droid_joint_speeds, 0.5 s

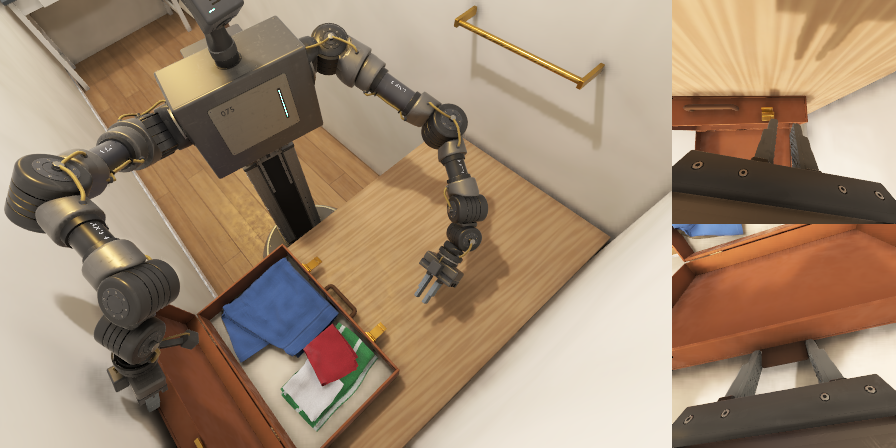R joints 130 21 -147 72 -79 21 -157, 619 -466 1230, 9 -47 -88, 98 19 0, 60. L joints 63 31 -85 57 -30 30 30, 674 159 892, 27 -81 -52, 96 17 23, 19. Torso joints 815. Base. Camera 902 -93 1927, -48 14 -87, 49 86 -14

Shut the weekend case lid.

[0.05, -0.08, 0.05, 0.15, -0.01, 0.05, 0.18, 0.51, 0.00, 0.00, 0.00, 0.00, 0.00, 0.00, 0.00, 0.83, 0.001, 0.000, 0.000, 0.000]
